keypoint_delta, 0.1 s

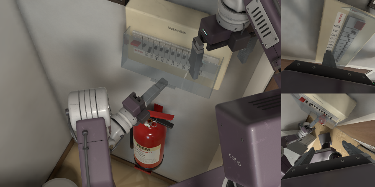R 171 626 461, 0 100 0, 93 0 36, 110. L 64 893 586, 70 -12 70, -9 -99 -8, 0. Camera 2241, 0 85 52, 100 0 0

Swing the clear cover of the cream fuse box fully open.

R500500498500500501500499501 L487462471499491498500500500
